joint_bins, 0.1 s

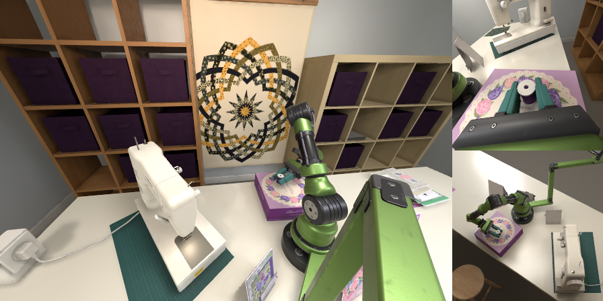R joints 40 41 -44 119 6 130 -43, 187 -183 113, 48 77 -42, 85 -53 0, 32. Camera 36 428 575, 54 -70 -47, -79 -61 0

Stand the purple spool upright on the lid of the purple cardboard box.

128 129 128 128 129 127 128 72
